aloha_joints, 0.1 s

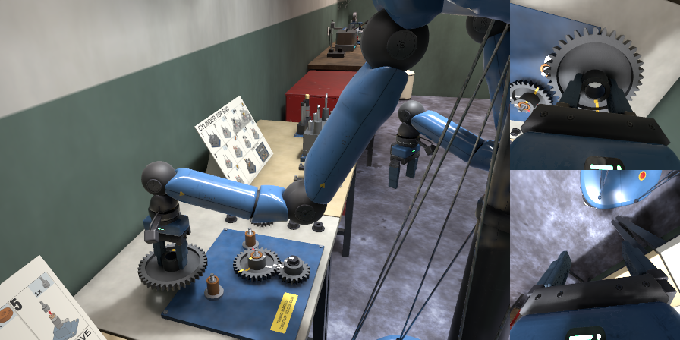R joints 0 -29 138 0 -109 0, 252 -213 108, 0 0 -100, 0 100 0, 94. L joints 45 19 88 0 -107 -103, 411 548 102, 0 0 -100, 85 53 0, 46. Torso joints 756. Base. Camera -303 866 697, 70 -57 -43, -65 -76 -4
[0.788, 0.330, 1.539, 0.001, -1.866, -1.803, 0.49, -0.007, -0.500, 2.401, 0.000, -1.901, 0.007, 1.00, 0.756, 0.000, 0.000, 0.000]

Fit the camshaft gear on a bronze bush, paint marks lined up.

[0.793, 0.284, 1.627, 0.001, -1.908, -1.957, 0.28, 0.002, -0.505, 2.401, 0.001, -1.896, -0.001, 1.00, 0.756, 0.000, 0.000, 0.000]
